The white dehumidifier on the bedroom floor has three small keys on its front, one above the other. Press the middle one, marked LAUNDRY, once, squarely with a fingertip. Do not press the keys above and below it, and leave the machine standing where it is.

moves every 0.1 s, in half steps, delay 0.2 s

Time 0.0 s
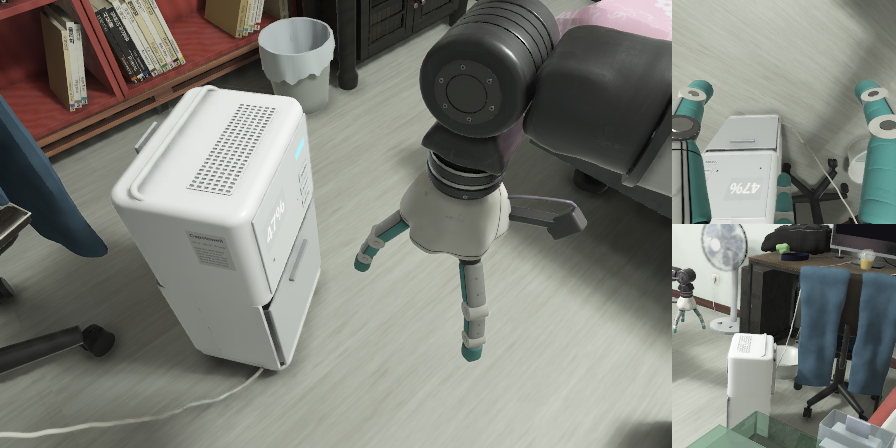C550 R525605317500600500427500432142t500418647i571541647m429541647e545543303

hold
Rt500508503i497498502m503498502
Rt500537510i482491507m517490507
Rt500569507i462482510m536479510
Rt500592490i451476507m547472508
Rt500581476i456478503m542475503
Rt500549478
Rt500520487i493497500m509494499
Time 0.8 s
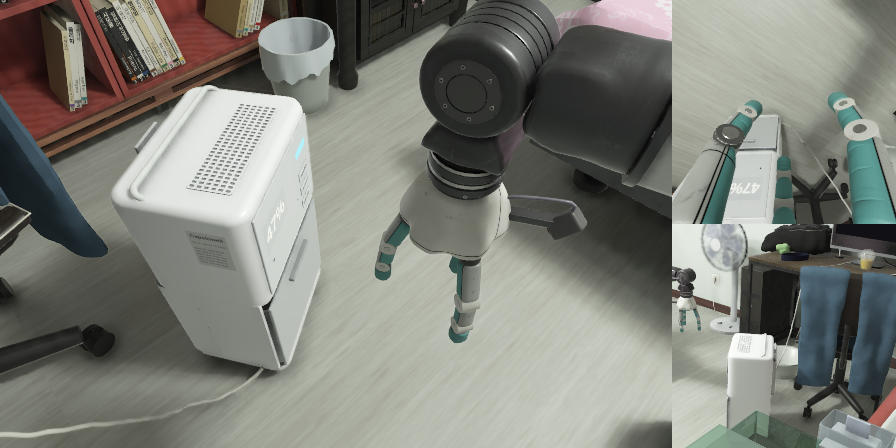C550 R525605317500600500427500432041t500497652i533523657m464520657e545543303

Ri496498498m503498498
Rt500499500i492494491m509495491
Rt500481510i495494474m506497474
Rt500473513i502497458m500501458
Rt500475511i506500464m496503464
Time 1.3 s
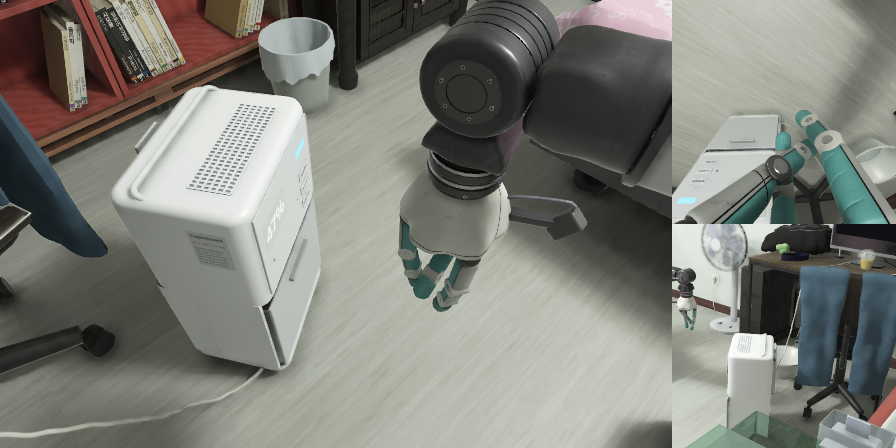C550 R525605317500600500427500432022t500529634i511510652m488506652e545543303

Rt500483508i505504476m495505477
Rt500491504m499503488
Rt500495502i503502497m497502495
Rt500496501i502501496
R500502500
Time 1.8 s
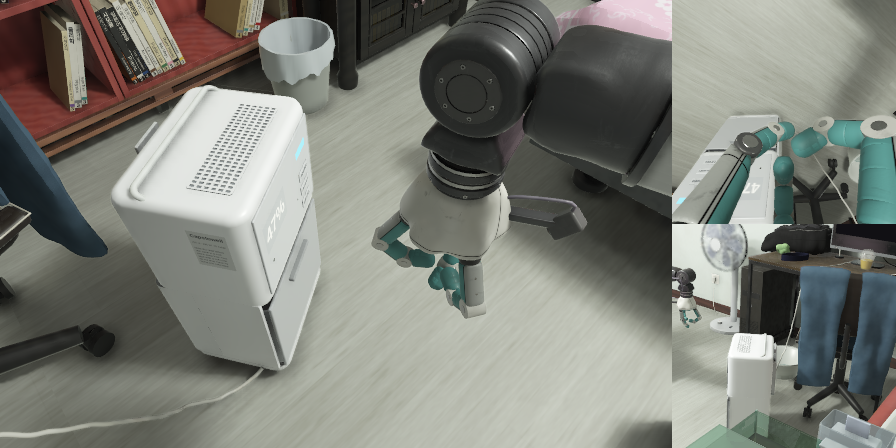C550 R525605317500600500427500432009t500504646i515509611m486508610e545543303

R500510500e500510500
R500522500e500522500
R500532500e500532500
R500542500e500538500
R500550500e500544500
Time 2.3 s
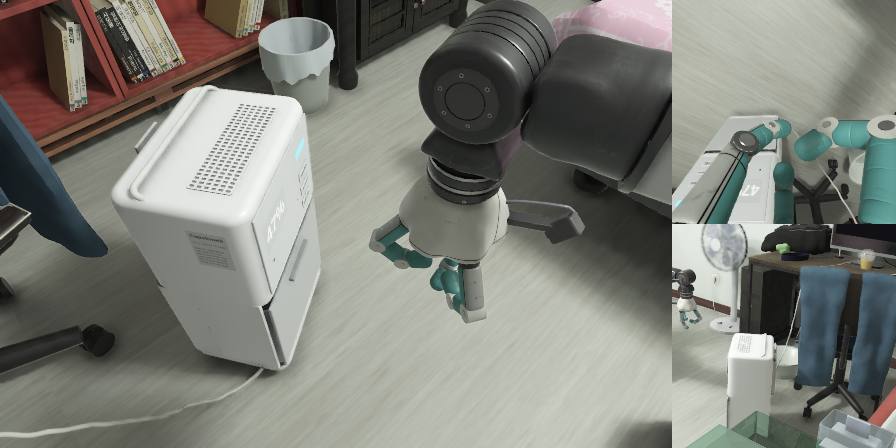C550 R525608317500600500427500432009t500500646i516510608m484509609e545547303

R500558500e500546500
R500558500e500546500
R500558500e500544500
R500558500e500544500
R500560500e500544500
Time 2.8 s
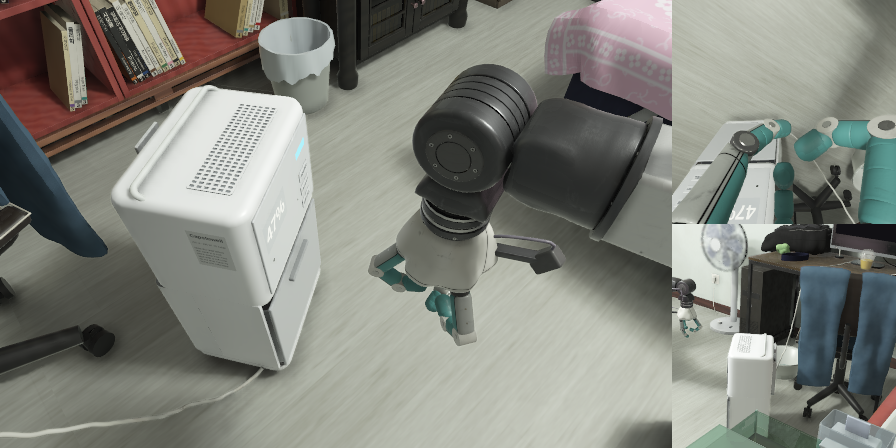C550 R525620317500600500427500432009t500500646i516510608m484509609e545560303

R500560500e500544500
R500558500e500544500
R500558500e500544500
R500556500e500544500
R500558500e500544500
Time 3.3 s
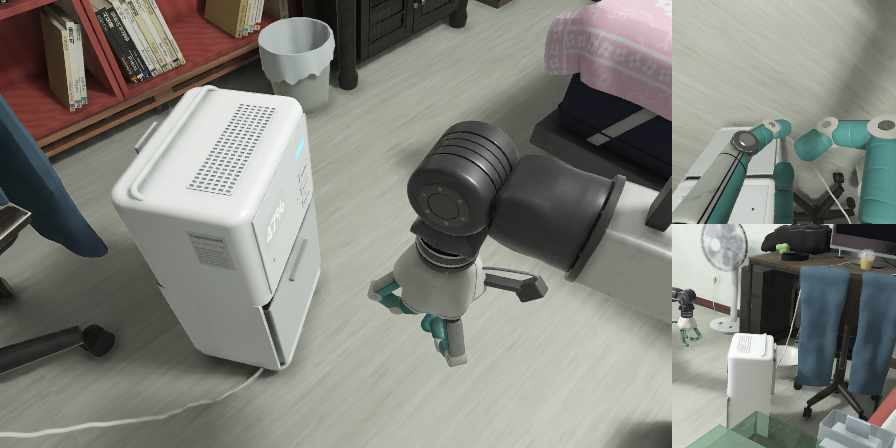C550 R525633317500600500427500432009t500500646i516510608m484509609e545572303

R500556500e500544500
R500558500e500544500
R500558500e500544500
R500558500e500544500
R500558500e500544500
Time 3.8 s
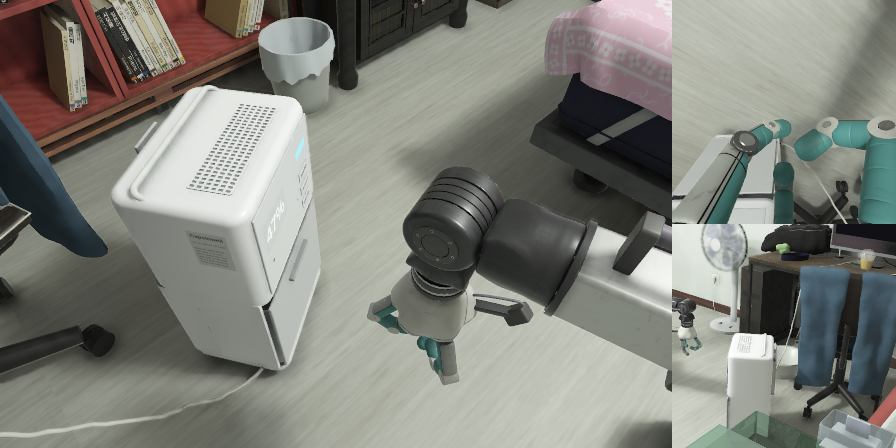C550 R525645317500600500427500432009t500500646i516510608m484509609e545585303

R500558500e500544500
R500552500e500544500
R500542500e500542500
R500528500e500528500
R500512500
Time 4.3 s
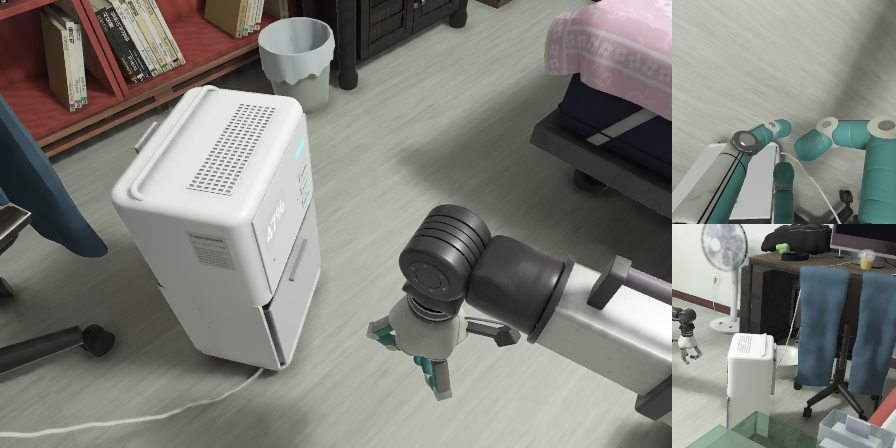C550 R525659317500600500427500432009t500500646i516510608m484509609e545597303

hold
hold
R494498513497508506500
R490498531496514514500
R486496549496522522500
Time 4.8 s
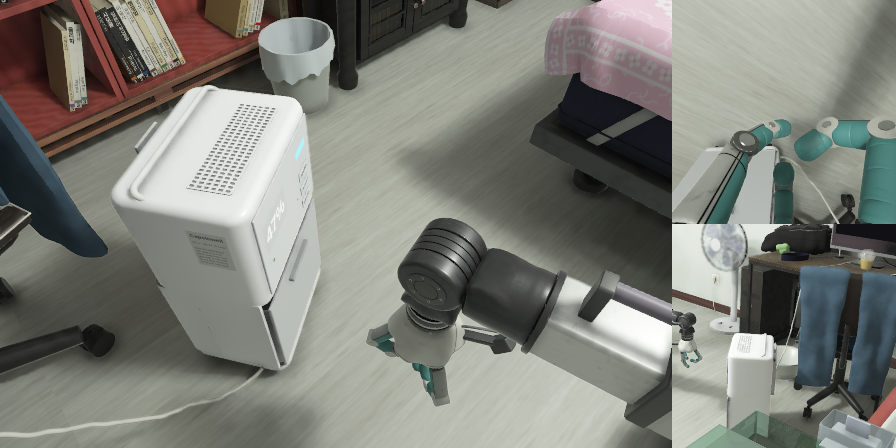C550 R524660318499600500426499433009t500500646i516510608m484509609e545598304

R481494558493526525500
R478492568493528527500
R479490574493528527500
R481486576493528527500
R479482576493528527500
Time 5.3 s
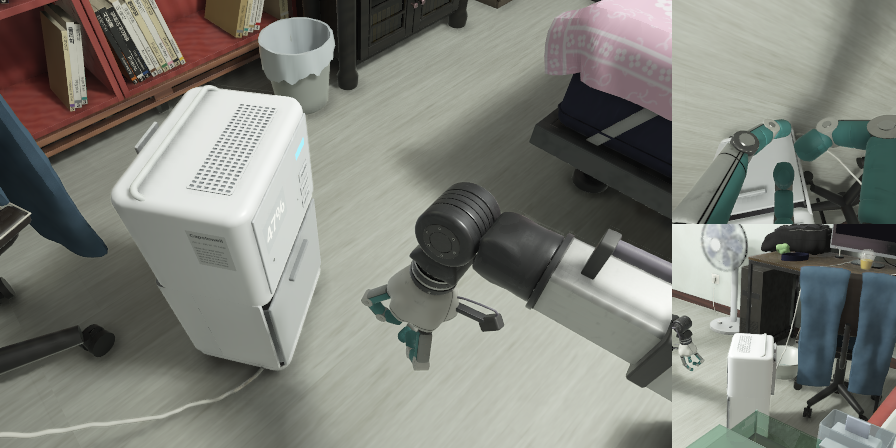C550 R519658334476597497415478452009t500500646i516510608m484509609e552599319

R479480576495530526500
R479478576495530526500
R479476576493528527500
R479474576493528527500
R478470574493528527500
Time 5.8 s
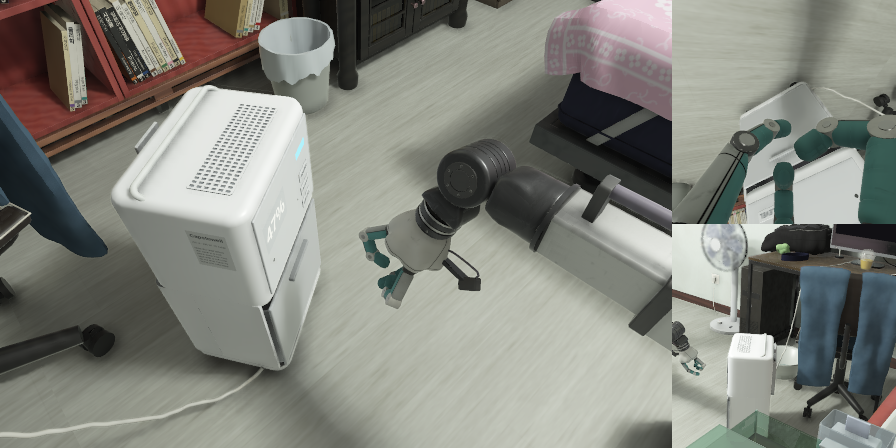C550 R513653352455589500413457475009t500500646i516510608m484509609e558598335

R476468574495528528500
R472468573495528528500
R470466571493530527500
R467466563493528525500
R464466554495526524500
